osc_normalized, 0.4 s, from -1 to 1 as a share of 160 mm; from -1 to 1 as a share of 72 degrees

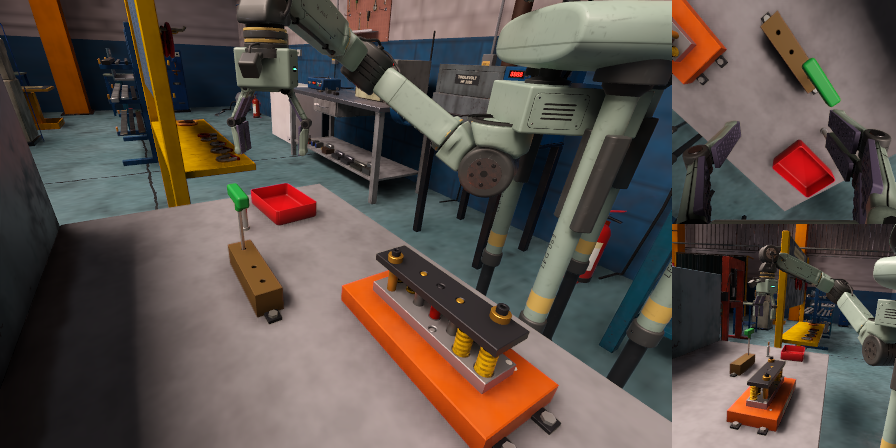R 658 198 228, -1 0 -100, 100 -3 -1, 92. Base. Camera 497 738 364, 8 -89 -45, -99 -10 3

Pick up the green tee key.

[0.303, 0.192, -0.202, 0.004, -0.004, -0.584, -0.53, 0.000, 0.000, 0.000]
